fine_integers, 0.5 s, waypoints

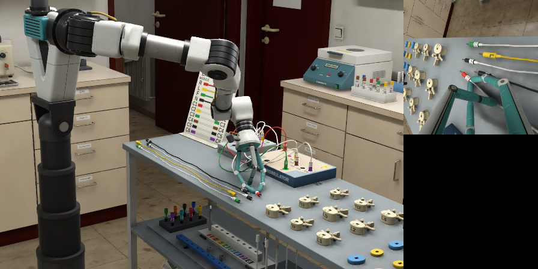R 490 -443 12, -24 -56 -79, 31 73 -61, 33, tips 0 53 154, 7 3 198, -7 2 198. Base. Camera -838 -1829 763, 60 75 -28, 79 -62 2
48982,-44339,1155,-5686,-28000,9576,3273,0,5318,15406,716,312,19772,-692,235,19819,0,0,0

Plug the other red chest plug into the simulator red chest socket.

51039,-40947,7607,-6539,-28731,7394,1821,0,5315,15410,-121,392,19576,297,278,19538,5,9,0
